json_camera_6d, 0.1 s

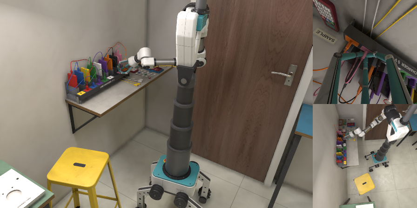R -274 -257 2009, -69 28 67, -51 47 -72, 2, tips 0 -9 198, 2 6 197, -4 5 197. Base. Camera 1737, 4 -85 -52
{"arm": {"position": [-0.274, -0.257, 2.009], "rotation": [0.518, 0.837, 0.176, -0.510, 0.468, -0.722], "gripper": 0.002, "thumb": [0.000, -0.009, 0.198], "index": [0.002, 0.006, 0.197], "middle": [-0.004, 0.005, 0.197]}, "base": [0.000, 0.000, 0.000]}

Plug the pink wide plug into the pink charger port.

{"arm": {"position": [-0.273, -0.246, 2.014], "rotation": [0.524, 0.835, 0.169, -0.510, 0.466, -0.723], "gripper": 0.058, "thumb": [0.000, 0.025, 0.181], "index": [-0.035, -0.020, 0.171], "middle": [0.035, -0.020, 0.171]}, "base": [0.000, 0.000, 0.000]}
